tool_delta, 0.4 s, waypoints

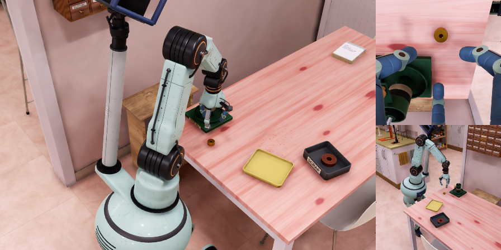R 98 1189 1346, 0 100 0, -99 0 -16, 63, tips 0 -40 147, 34 19 146, -34 20 147. Base. Camera 2056, 0 67 74, 100 0 0

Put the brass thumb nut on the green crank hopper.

R511502557500501500499t500500500i500500500m501499500 B500500500
